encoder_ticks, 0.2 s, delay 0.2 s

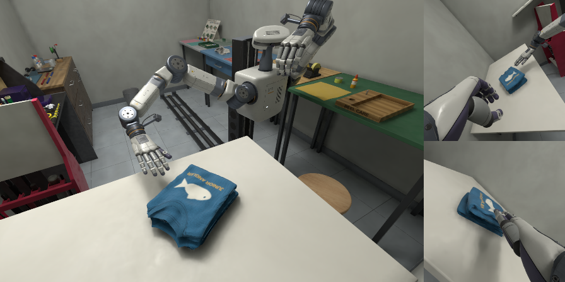R joints 42 134 -86 76 15 55 83, 204 -761 851, 35 -6 -94, 94 -1 35, 30, tips 55 104 75, 27 144 96, 5 153 102, -18 145 97, -40 121 88. L joints 148 -14 -101 53 -19 55 165, 370 -306 1143, 5 -25 -97, -13 96 -25, 22, tips 15 -28 124, 21 -66 125, 4 -65 125, -13 -67 121, -28 -68 109. Torso joints 430. Base. Camera 777 -917 1362, -66 48 -58, 61 79 -5
2529,3576,1066,2915,2221,2679,2990,30,55,104,75,27,144,96,5,153,102,-18,145,97,-40,121,88,3731,1893,904,2648,1835,2673,3923,22,15,-28,124,21,-66,125,4,-65,125,-13,-67,121,-28,-68,109,430,0,0,2048

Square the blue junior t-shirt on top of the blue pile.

2491,3625,1118,3046,2272,2473,3050,30,56,104,75,27,144,96,5,153,102,-18,145,97,-40,123,85,3731,1892,904,2648,1835,2673,3923,23,15,-27,124,21,-66,126,4,-66,125,-13,-67,121,-28,-67,109,430,0,0,2048
